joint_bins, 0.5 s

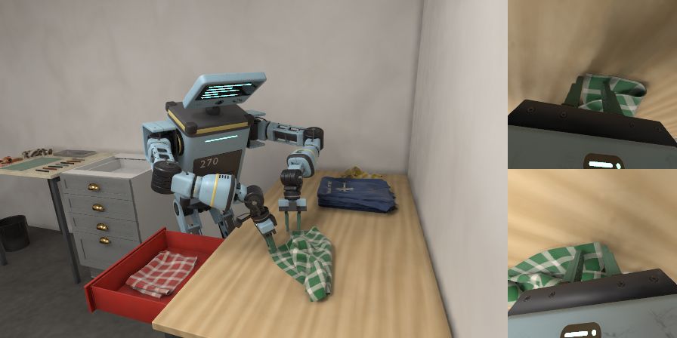R joints 105 23 -101 78 89 -59 -15, 576 -72 840, 10 25 -96, -94 34 -1, 33. L joints 108 28 -106 96 74 -58 32, 529 82 839, 21 -18 -96, 67 75 1, 33. Torso joints 439. Base. Camera 1383 -716 1448, -78 56 -29, 60 80 -5

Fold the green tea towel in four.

125 126 128 125 127 130 127 77 126 127 128 125 127 129 127 76 128 128 128 128
